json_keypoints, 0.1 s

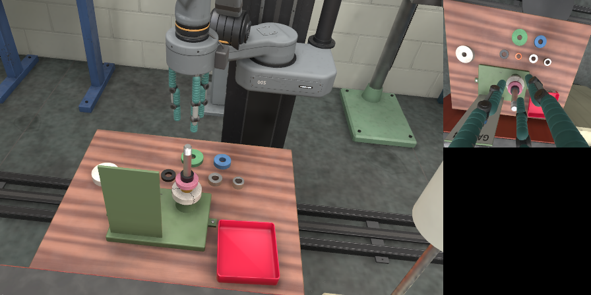R 462 -197 967, 0 1 -100, -78 63 1, 46. Base. Camera 1136 -118 1499, -74 0 -67, -7 99 8
{"arm": {"points": [462.0, -197.8, 1087.4, 487.4, -217.9, 967.2, 435.9, -176.5, 967.6]}, "base": [0.0, 0.0, 0.000]}

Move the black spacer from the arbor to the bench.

{"arm": {"points": [508.5, -195.1, 1086.4, 534.1, -215.7, 966.4, 482.6, -174.3, 966.5]}}
